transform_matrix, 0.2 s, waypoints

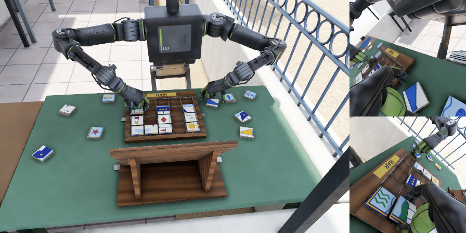R 391 -255 32, -1 0 -100, -1 100 0, 51, tips 15 14 124, 24 80 125, 6 80 125, -10 43 56, -22 42 51. L 346 115 21, -1 0 -100, 39 92 -1, 79, tips 15 0 124, 24 -94 125, 7 -94 125, -10 -40 66, -22 -39 59. Base. Camera 1236 -197 793, -71 10 -70, 11 99 3
right matrix: -1.000 -0.009 -0.006 0.391 -0.009 1.000 0.003 -0.255 0.006 0.003 -1.000 0.032; gripper: 0.051; thumb: 0.015 0.014 0.124; index: 0.024 0.080 0.125; middle: 0.006 0.080 0.125; ring: -0.010 0.043 0.056; little: -0.022 0.042 0.051
left matrix: -0.920 0.393 -0.013 0.346 0.393 0.920 -0.004 0.115 0.010 -0.009 -1.000 0.021; gripper: 0.079; thumb: 0.015 0.000 0.124; index: 0.024 -0.094 0.125; middle: 0.007 -0.094 0.125; ring: -0.010 -0.040 0.066; little: -0.022 -0.039 0.059
base: 0.000 0.000 0.000

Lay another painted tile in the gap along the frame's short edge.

right matrix: -1.000 -0.009 -0.006 0.391 -0.009 1.000 0.002 -0.255 0.006 0.002 -1.000 0.024; gripper: 0.036; thumb: 0.015 0.031 0.121; index: 0.023 0.072 0.124; middle: 0.006 0.070 0.123; ring: -0.010 0.044 0.056; little: -0.021 0.041 0.052
left matrix: -0.923 0.384 -0.009 0.346 0.384 0.923 -0.006 0.113 0.006 -0.009 -1.000 0.008; index: 0.024 -0.094 0.126
